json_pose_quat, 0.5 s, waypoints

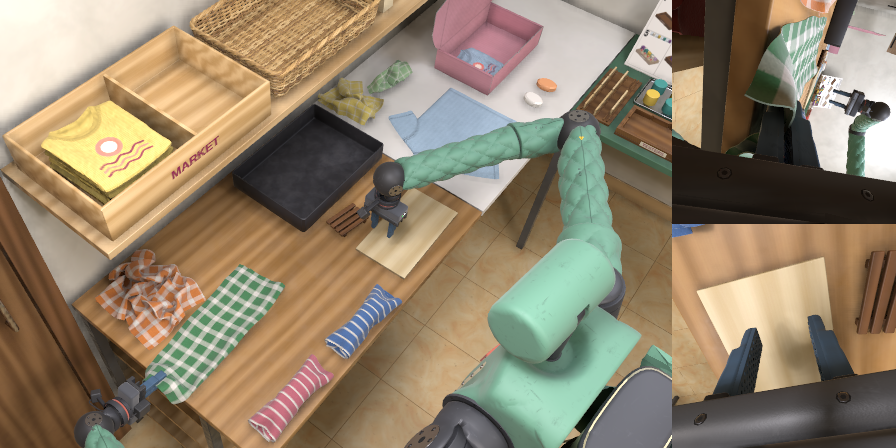R 639 -287 917, 0 0 -100, 100 9 0, 43. L 771 403 827, 12 -95 -30, 4 -29 95, 3. Base. Camera -25 700 2474, 39 -46 -80, -73 -68 4
{"right": {"position": [0.639, -0.287, 0.917], "rotation": [0.000, -0.673, -0.740, -0.002], "gripper": 0.043}, "left": {"position": [0.771, 0.403, 0.827], "rotation": [0.592, 0.804, 0.050, 0.037], "gripper": 0.003}, "base": [0.000, 0.000, 0.000]}

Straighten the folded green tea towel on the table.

{"right": {"rotation": [0.001, -0.673, -0.740, -0.003]}, "left": {"position": [0.783, 0.319, 0.915], "rotation": [0.329, 0.942, 0.064, 0.025]}}
